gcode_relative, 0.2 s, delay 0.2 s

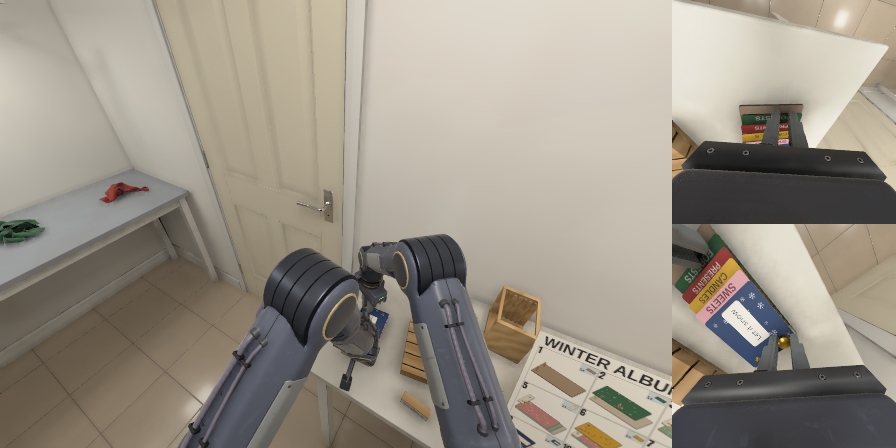R 578 -104 36, 0 0 -100, 87 49 0, 17. L 438 -48 20, 36 5 -93, 40 89 20, 12. Base. Camera 60 -1 775, 79 0 -61, 0 -100 0

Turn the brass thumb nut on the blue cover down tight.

T1 G91 G1 X0.0 Y0.0 Z0.0 A0.0 B0.0 C0.0 S31.7
T2 G91 G1 X0.0 Y0.0 Z0.8 A0.0 B0.0 C0.0 S11.8
